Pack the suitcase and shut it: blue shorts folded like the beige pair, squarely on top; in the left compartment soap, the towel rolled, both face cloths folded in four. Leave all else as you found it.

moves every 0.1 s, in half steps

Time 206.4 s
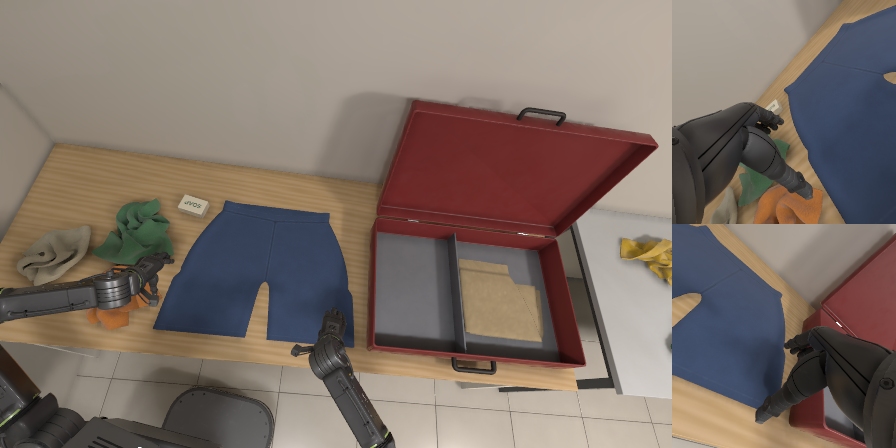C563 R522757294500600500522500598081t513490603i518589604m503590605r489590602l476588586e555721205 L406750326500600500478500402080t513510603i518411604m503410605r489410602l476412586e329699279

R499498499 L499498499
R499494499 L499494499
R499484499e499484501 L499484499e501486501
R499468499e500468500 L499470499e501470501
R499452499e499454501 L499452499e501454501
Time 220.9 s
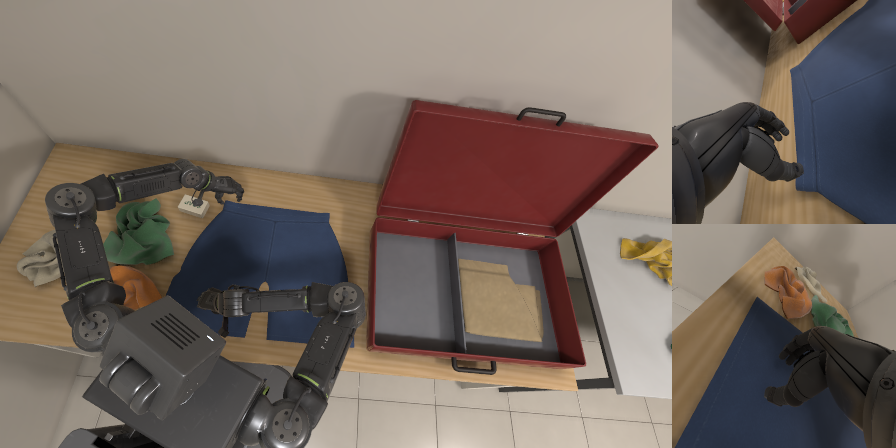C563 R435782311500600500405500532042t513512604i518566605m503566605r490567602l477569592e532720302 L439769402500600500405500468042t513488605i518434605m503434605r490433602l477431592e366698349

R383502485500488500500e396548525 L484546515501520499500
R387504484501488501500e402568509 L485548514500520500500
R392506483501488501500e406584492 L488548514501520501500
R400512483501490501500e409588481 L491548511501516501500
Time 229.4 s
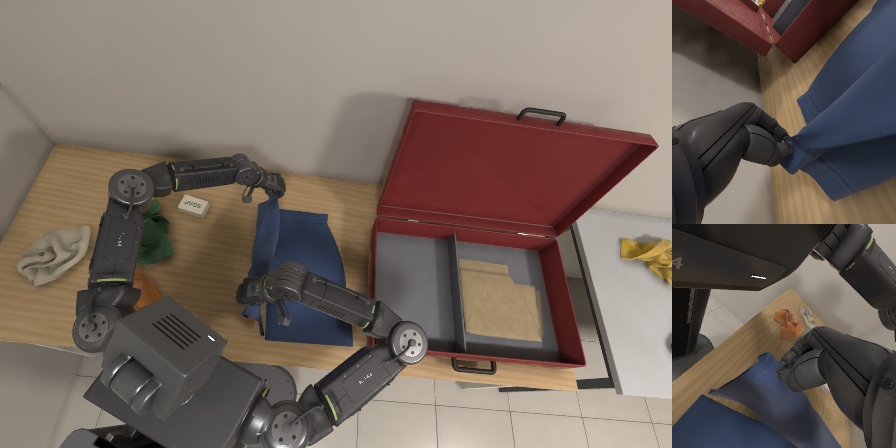C563 R474732305499600500400499503000t513541600i514550606m503549605r489544603l477545592e562706279 L478761405493599513402495483000t515459601i516448606m503456604r489459602l477457592e398692358

R588534492 L544516495504498502500
R582542492499502499500 L541520495504498502500
R580548492 L540524493506498503500
R574550492500504497500 L537526493
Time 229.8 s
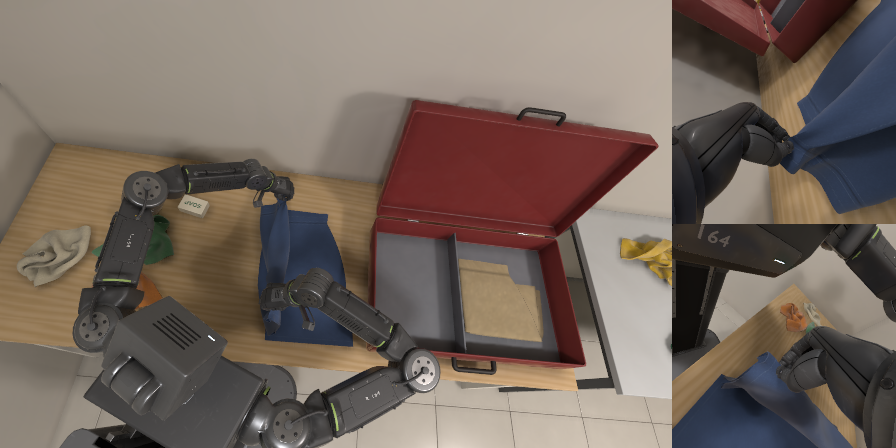C563 R488739304499600500400499504000t513541600i514550606m503549605r489544603l477545592e569711265 L485765404491598515402494482000t515459601i516448606m503456604r489459602l477457592e405693358

R571550492 L536526494506500503500
R565550491501504499500 L531526496504500504500
R563550491 L531524496
R560550491500504500500 L528524496506498503500
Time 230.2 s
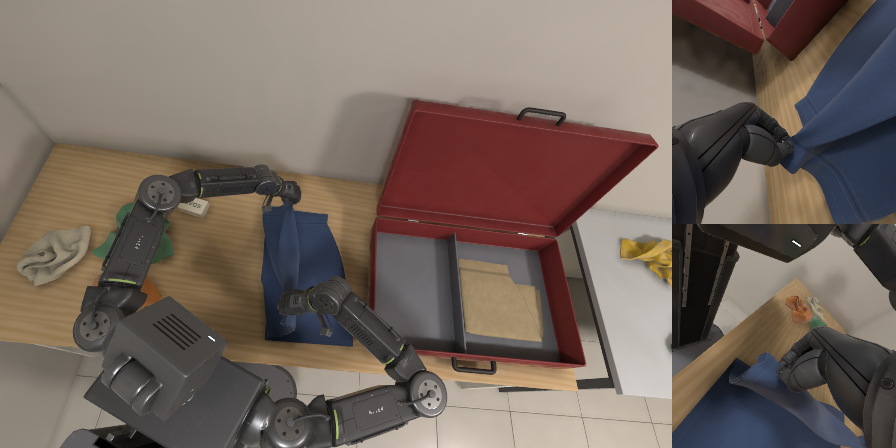C563 R499748303499600500400499506000t513541600i514550606m503549605r489544603l477545592e572714252 L490769404489598517402492482000t515459601i516448606m503456604r489459602l477457592e412696358

R560550491499504499500 L528524496e543514496
R557550491500506497500 L526524495506498503500e541514495
R556550492500506497500e506504448 L526524495e543514490
R554550491501506499500e503500453 L524522497503498503500e540518496
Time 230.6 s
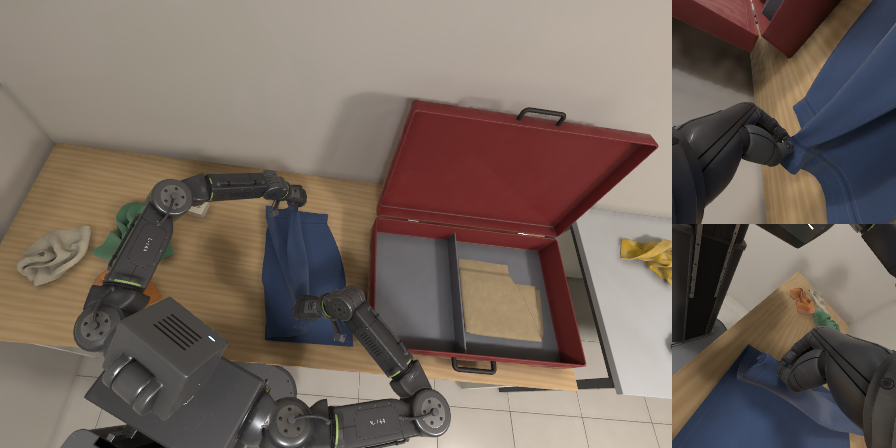C563 R508756301500600500400500509000t513541600i514550606m503549605r489544603l477545592e573715243 L495773403487597519402491481000t515459601i516448606m503456604r489459602l477457592e418698357

R551548491500506500500 L524522497504500502500
R551550491 L521524497506500503500
R549550491500506500500 L521524497506500503500
R550552492500506497500 L523524495504498504500
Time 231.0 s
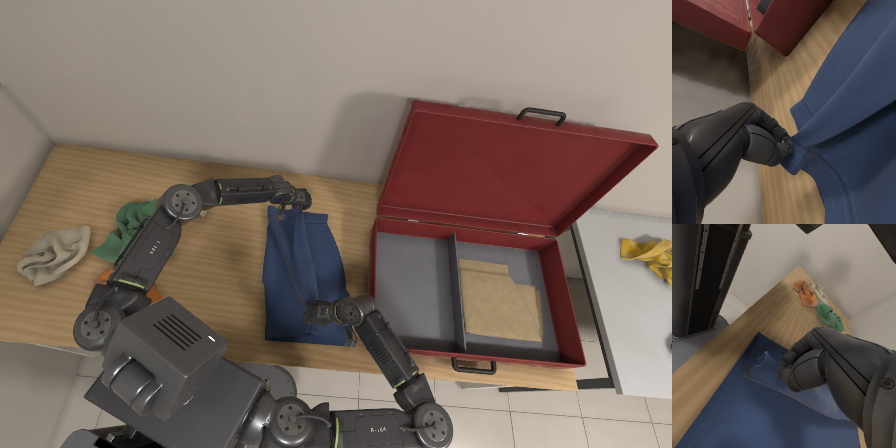C563 R517764300499600500401499512000t513541600i514550606m503549605r489544603l477545592e574715235 L499777403485597521403490480000t515459601i516448606m503456604r489459602l477457592e424700356

R549552491500506497500 L521524497
R547552492500506497500 L520524495503498503500
R546554491500506500500 L519526497504498502500e526538490
R543556490500506500500 L519524497506500503500
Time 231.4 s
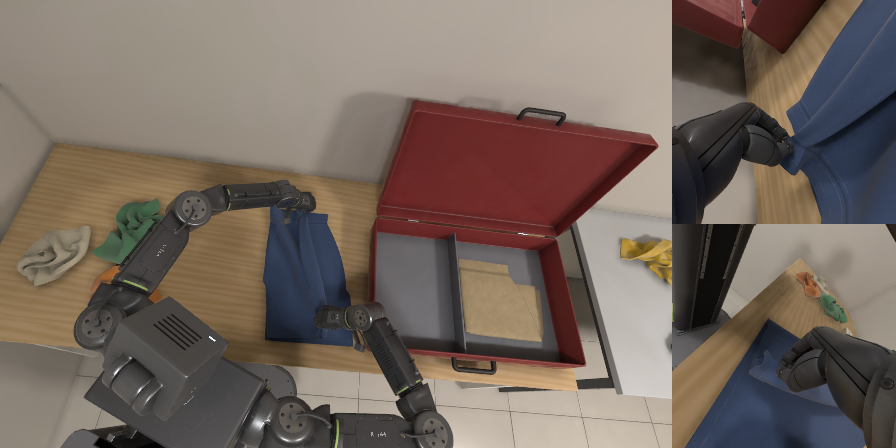C563 R525773299500600500401500515000t513541600i514550606m503549605r489544603l477545592e573716231 L503782403483596522403488479000t515459601i516448606m503456604r489459602l477457592e429704354

R541556492501506499500 L516526496
R537558493500506497500 L516526496504500502500
R536558492500506497500 L514528498504498502500
R531560493500506500500 L513528496
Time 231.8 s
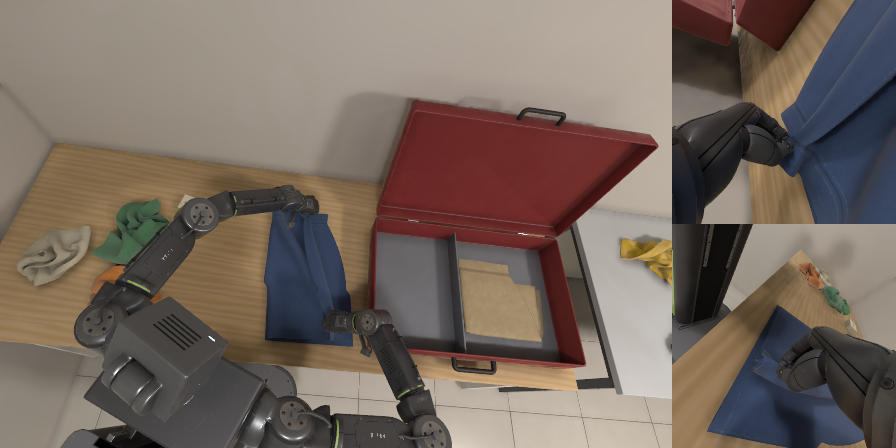C563 R531783298500600500402500518000t513541600i514550606m503549605r489544603l476545592e573718228 L506786403482595524403487478000t515459601i516448606m503456604r489459602l477457592e433710352

R529558493 L511526498503498503500
R520542495501504499500 L507518496
L501510499
R503508497
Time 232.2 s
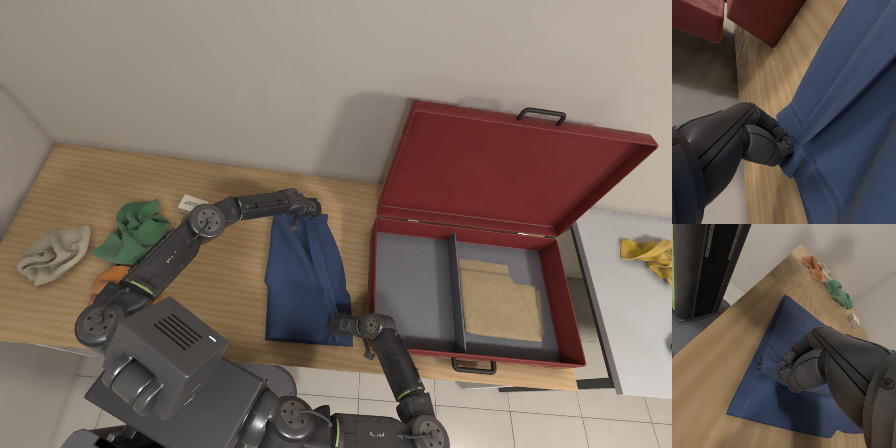C563 R535790297500600500402500520000t513541600i514550606m503549605r489545603l476545592e572720228 L507789402481595525403486478000t515459601i516448606m503456604r489459602l477457592e436713350

L496500498
hold
hold
Rt503516491i503483493m500493497r501500499l500501500 Lt501482490i501520492m501504498r500498500l499498500
R497498497t501500499i503494497m500502499r500508500l498508501 Lt499499499i502507497m500494501r500493500l498491501
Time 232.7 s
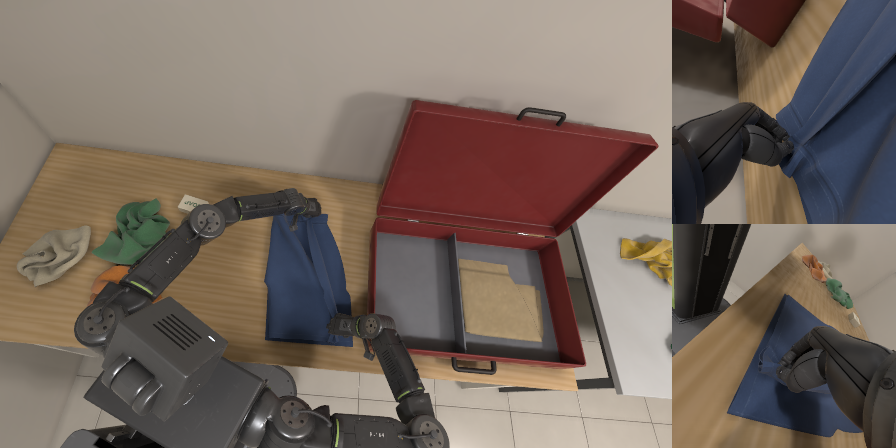C563 R535790297500600501402500520000t513541600i514550606m503549605r489545603l476545592e572720228 L507790402481595525403486478000t516459601i516448607m503455604r489459602l477457592e437713350

Rt500479504i502511500m500511500r500518500l499520501 Lt497521503i501491499m500483501r499477501l499482501
Rt499470504i502516500m501516500r500520500l500523500 Lt495530503i499484499m500479501r499476501l500478500
Rt499468503i502520500m500515500r501514499 Lt496533502i499482499m500482500r501483500
Rt500483501i501512500m500513500r501509499l501509499 Lt498526499i500489499m500490500r501492499l501490499
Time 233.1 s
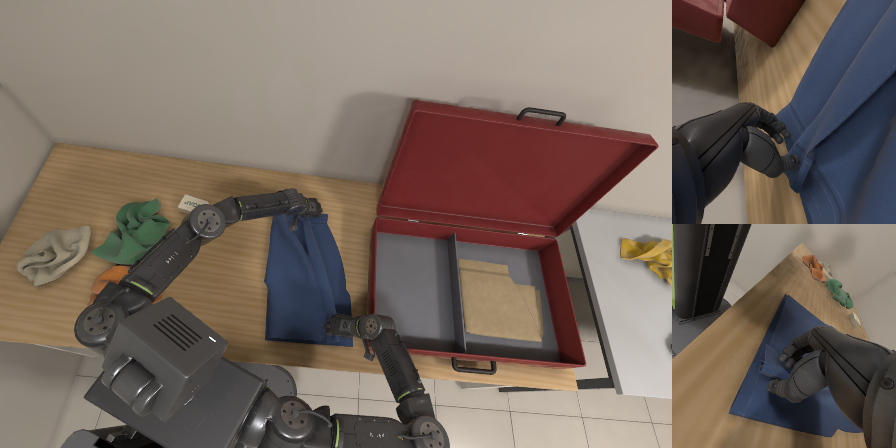C563 R535790297500600500402500520035t513516604i517564606m504563605r489565603l476567592e572720227 L507789402481595525403486478035t513483604i518435606m503436605r489436603l476436593e437713350

Rt500494500i500504500m500509500l501503499 Lt499513499r501496499l501494499
Lt500501500
Rt500501500m500500501 Lt500495501
Rm500498500 Lt500494501i500501501
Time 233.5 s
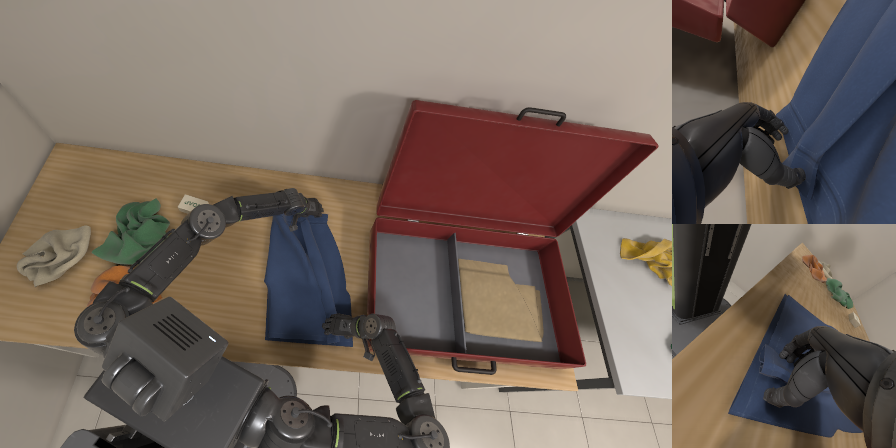C563 R535790297500600500402500520047t513510604i517568606m503571605r490569602l477570592e572720228 L507790403481595525404486478049t512493604i518431605m503432605r490432602l477430592e437713350

Rm500497500
hold
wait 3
R497494500 L497494497
R497490500t500495500i500505500m500505500r500505500l500505500 L497490497t500505500i500494500m500495500r500494500l500495500
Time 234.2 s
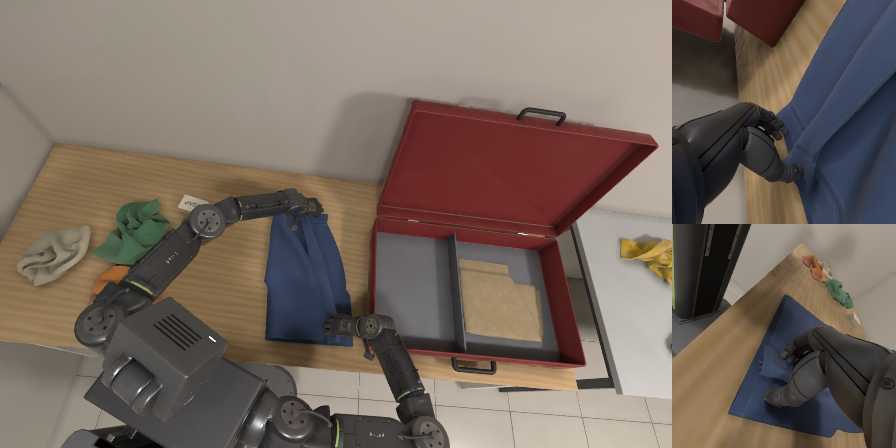C563 R535790297500600500402500520045t513510604i517568606m503568605r490569602l477570592e572719228 L507789402481595525403486478045t512490604i518432606m503432605r490432602l477430592e437713350

R497482500t500493500i500507500m500507500r500507500l501505500 L496482496t500507500i500492500m500492500r500492500
R499476499 L496476496
R499470499 L496470496l500498499
R499466499l500502499 L497466494l500498499
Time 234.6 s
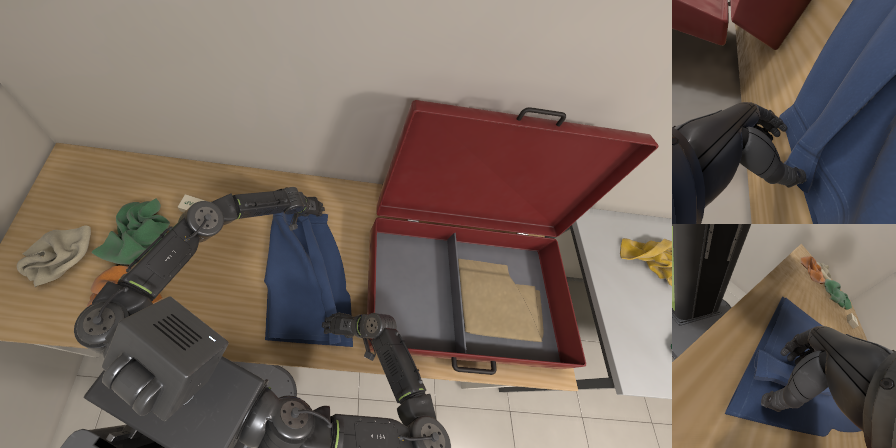C563 R535787297500600500402500520058t513504604i517575606m503575605r490575602l478575591e573718227 L507786402481595525404486478059t512496605i518425606m503425605r490424602l477425592e435711351

R497464500 L496464493
R497464500 L495462491
R499464501 L491460490e475482512
R497460503499506501500 L484454482497496497500e461478517
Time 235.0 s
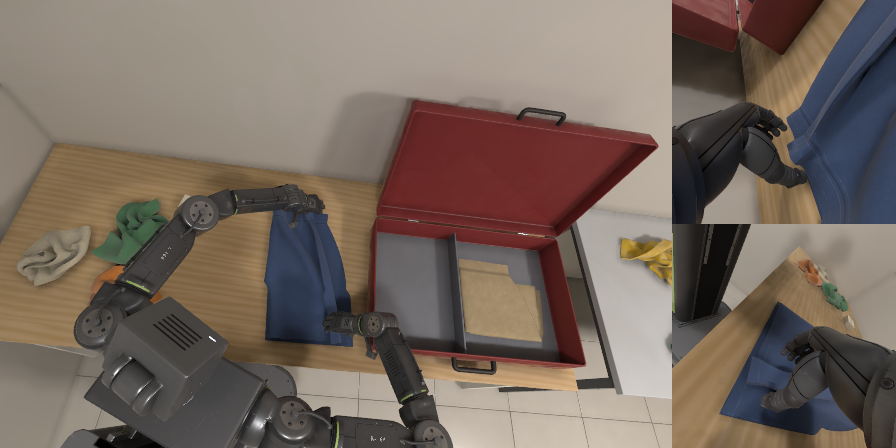C563 R535781297500600501402500520059t513503604i517575606m503575605r490576602l477577591e573716226 L507781401481595525403486478060t512497605i518425606m503424605r490424602l477423591e433706352

R498456507499520501500 L473448476493490493500e445464520
R498454510500534500500 L462440467488484487500
R498452513500542500500 L451436461485478484500
R498450513500544500500 L445432455484476482500
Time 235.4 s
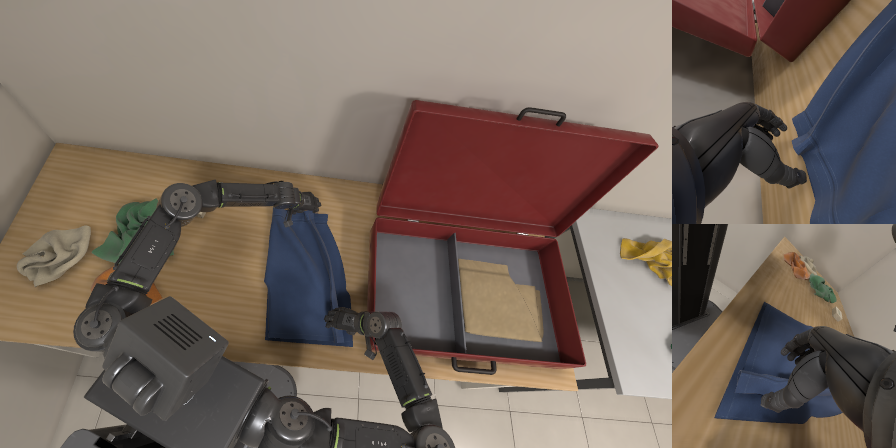C563 R535774299500600500406500534059t513503604i517575606m503575605r490576602l477577591e573713223 L502772397484597520405491471060t512497605i518424606m503424605r490424602l477423591e422698356

R498450515500544500500 L443432452484476482500
R498450515500546500500 L443432452482476484500
R499450517500546500500 L443432452482476484500e419444498
R501450516501546501500 L441432451482476484500e418450494
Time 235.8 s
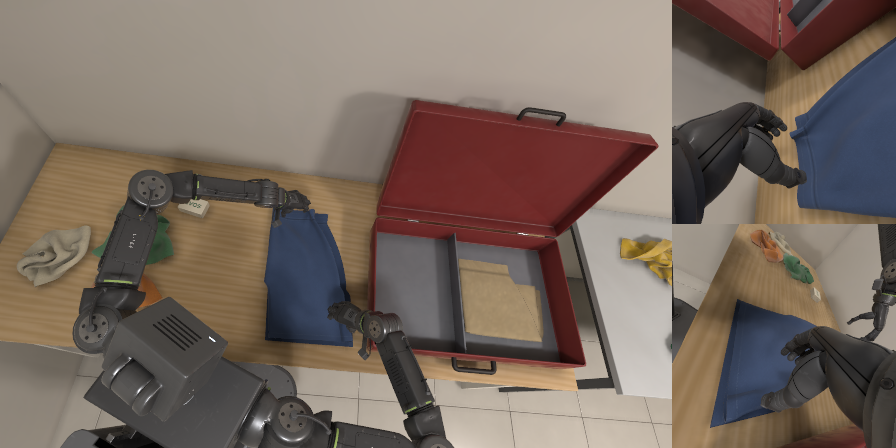C563 R535766301500600500418500557059t513503604i517575606m503575605r490576602l477577591e573710220 L494761390492599510409497459060t512497605i518424606m503424605r490424602l477423591e408689357

R501450516501546501500 L441432451482476484500
R500456511501540501500 L448442458485480487500
R497470508 L466460472489486491500
hold
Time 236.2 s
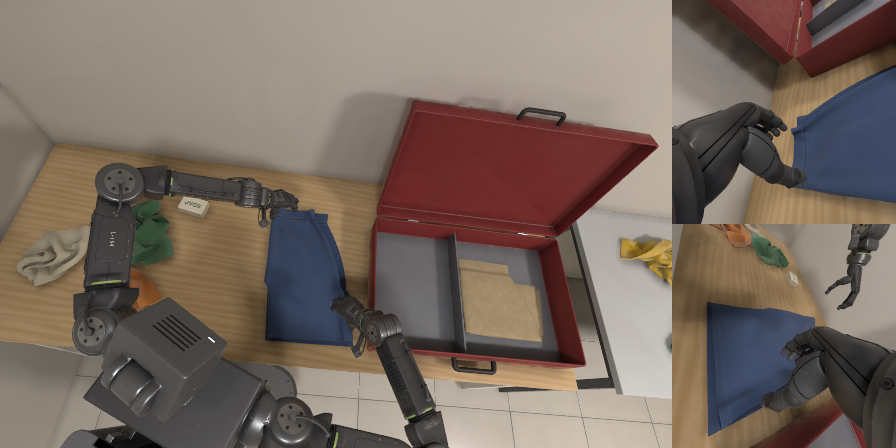C563 R535759303500600500433500574059t513503604i517575606m503575605r490576602l477577591e573707217 L486752383500600502414501449060t512497605i518424606m503424605r490424602l477423591e396683356

hold
hold
hold
hold
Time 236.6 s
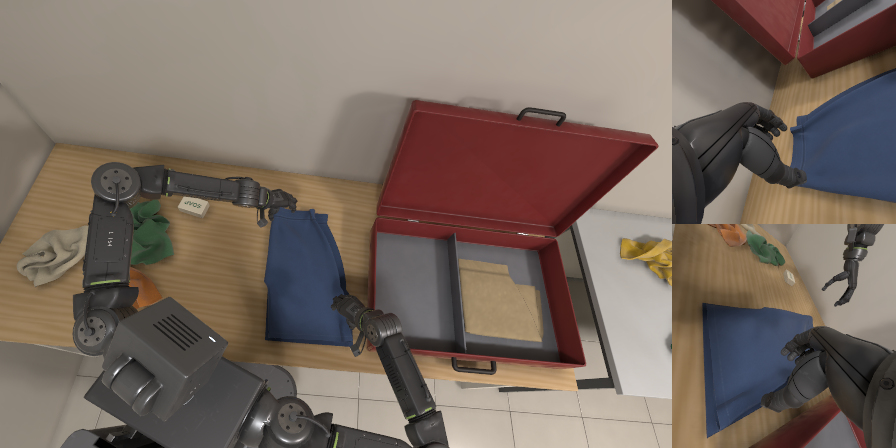C563 R535758304499600500434499575059t513503604i517575606m503575605r490576602l477577591e573707217 L485751382500600500415500448060t512497605i518424606m503424605r490424602l477423591e395683356

hold
R497498497 L496498498
R497498497 L494498497
hold
hold
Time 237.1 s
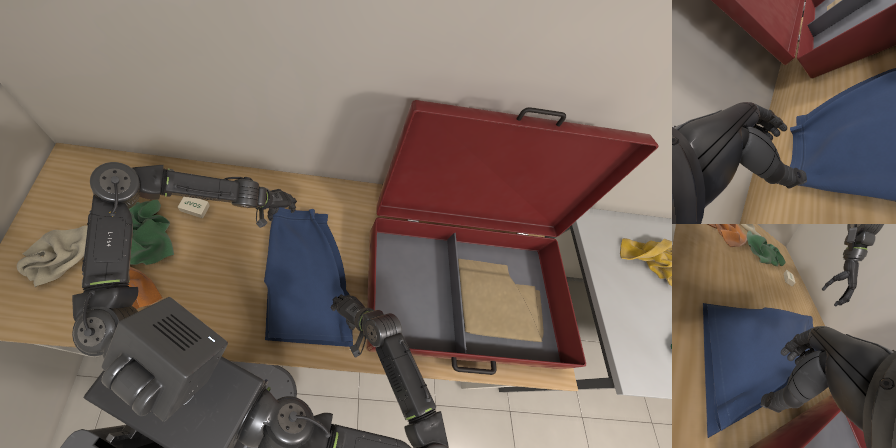C563 R535758304499600500434499575059t513503604i517575606m503575605r490576602l477577591e573707217 L485751382500600500415500448060t512497605i518424606m503424605r490424602l477423591e395683356

hold
hold
R494510517499512499500t500495500i500505500m500505500r500505500l499504499 L497516476500486500500t500506500i500495500m500495500r500495500l500495498
R490522536499524499500t500493500i500507500m500508500r500508500l499506498 L496532455500472500500t500507500i500493500m500493500r500493500l500494498
R488530555500532500500m500507500 L497546435500462500500
